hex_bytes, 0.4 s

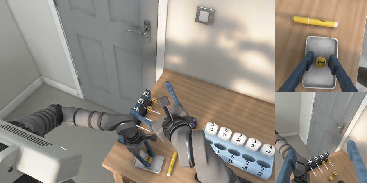R 25 579 490, -34 32 88, 80 -39 45, 124. L 18 1032 509, 39 91 -17, -40 0 -92, 37. Camera 1822, -3 74 67, 100 3 0

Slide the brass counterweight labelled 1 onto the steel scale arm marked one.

800800800800800800000802800806800800800FFB
